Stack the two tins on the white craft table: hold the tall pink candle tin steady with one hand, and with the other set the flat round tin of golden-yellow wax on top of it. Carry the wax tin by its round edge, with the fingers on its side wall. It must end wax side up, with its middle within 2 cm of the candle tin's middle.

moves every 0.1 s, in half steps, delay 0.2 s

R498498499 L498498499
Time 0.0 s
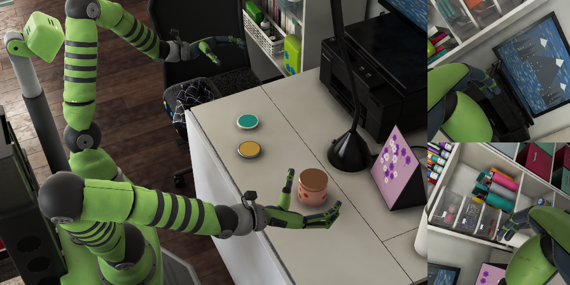C544 R540774488563503577574528439118t515472641i523610644m506610644e406720444 L492792661579499439439494421118t515527641i523390644m506390644e383724635

hold
Re500506485
Re499512474
Re500514468
Re501514470
Re503512471
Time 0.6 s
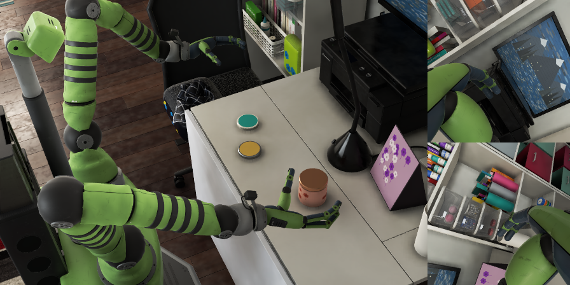C544 R540774488563503577574528439118t515472641i523610644m506610644e406721441 L492792661579499439439494421118t515527641i523390644m506390644e383724635

Re503514471
Re503514471
Re502516473
Re502516473
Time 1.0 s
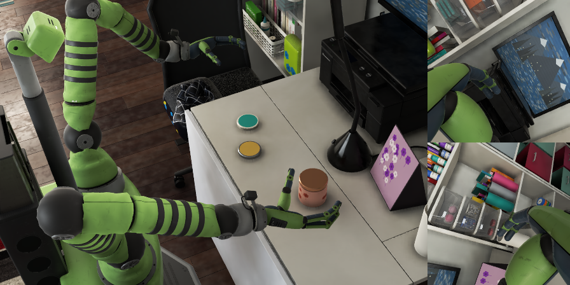C544 R540774488563503577574529439118t515472641i523610644m506610644e406723436 L492792661579499439439494421118t515527641i523390644m506390644e383724635

Re503516471
Re503516471
R500498506498500499500t500504502i500496500m500496500e506512479
R500496522494496500500t500509502i500490500m500490500
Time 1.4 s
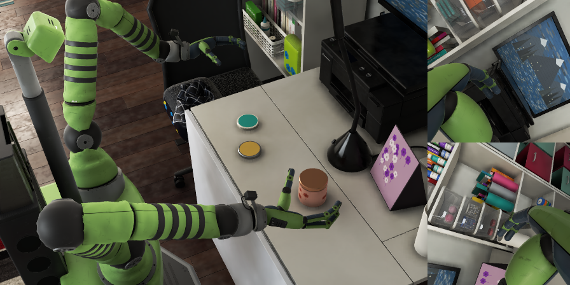C544 R540774488563503577574529439118t515472641i523610644m506610644e406726431 L492792661579499439439494421118t515527641i523390644m506390644e383724635

R503494542486492499500t500505502i500498500m500499500
R500492565479488498500t500515504i499489501m500494500
R496496582474486496500t500504500i500497500
R489500599467484496500t500502499m500495500
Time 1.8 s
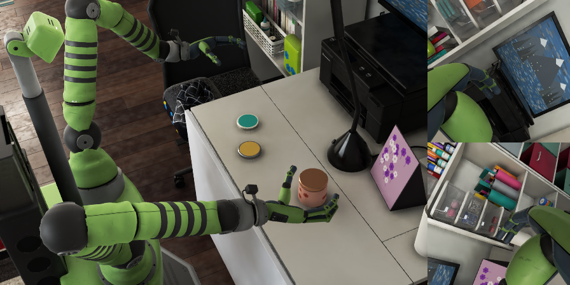C544 R540774493561507579576525439111t515479643i523604644m506605644e408727429 L492792661579499439439494421118t515527641i523390644m506390644e383724635

R483506605464482494500t500498499i500499500
R476512606461480495500t500514503i500488500m500493500
R468518603463480496500t500501500i500499500m500499500
R465522600463480496500t500497498m500499500
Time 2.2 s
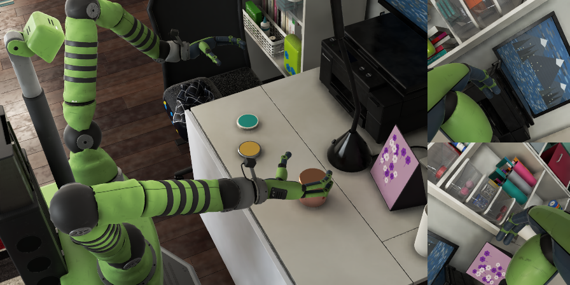C544 R538775512553522582582510444100t515484644i523599644m506600644e412722437 L492792661579499439439494421118t515527641i523390644m506390644e383724635

R460526596463480496500t500491497m500502500
R457530593461480495500
R454532589461480495500
R454536585461480495500t500501499
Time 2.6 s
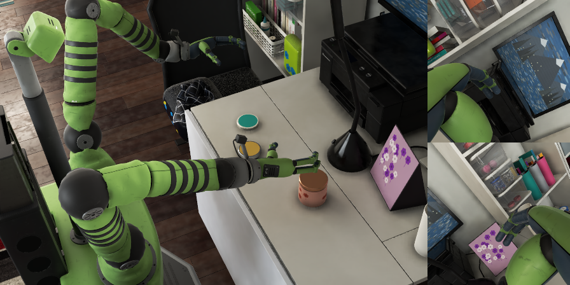C544 R531781530543541580589496454102t515482644i523598644m506598644e416719445 L492792661579499439439494421118t515527641i523390644m506390644e383724635

R455538583461478495500
R455540581461478495500
R456538579463480496500t500499499
R457538578463480496500
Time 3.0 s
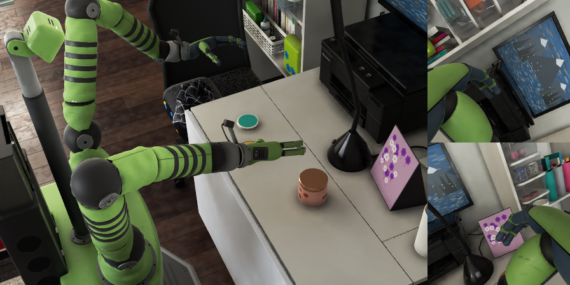C544 R523789546535559572593483469100t515484644i523598644m506598644e422717450 L492792661579499439439494421118t515527641i523390644m506390644e383724635

R459540576461480495500t500501500
R464540580461480495500
R468540582461480495500
R467540584463478496500
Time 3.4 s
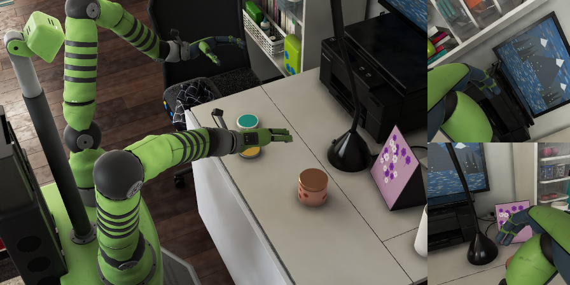C544 R515798560528575560596475486100t515483643i523598644m506598644e433717455 L492792661579499439439494421118t515527641i523390644m506390644e383724635

R469542585463478496500
R470544587463480496500
R471550590461480495500
R471556592462480494500
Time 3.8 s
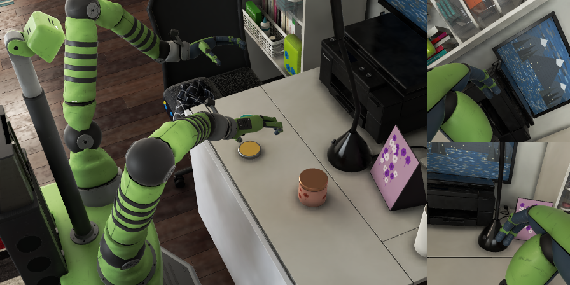C544 R510805573524586546596472503100t515484643i523598644m506598644e448719465 L492792661579499439439494421118t515527641i523390644m506390644e383724635

R472562592464480494500
R478570590464480494500
R483574581467482496500
R492574565474486496500
